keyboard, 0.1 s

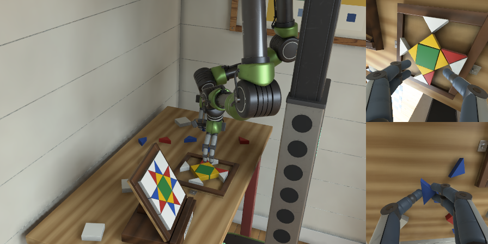R 115 778 1530, -2 100 -6, -29 -6 -96, 15, tips 0 -16 145, 12 16 147, -12 16 147. L 123 773 1270, -9 93 -34, 24 36 90, 63, tips 0 41 145, 12 -39 147, -12 -40 147. Base. Camera 846, 1 45 89, 100 -3 0

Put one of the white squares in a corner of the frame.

R> a1 s22 k2 j1 x14 L> a21 w6 i2 q1 z2
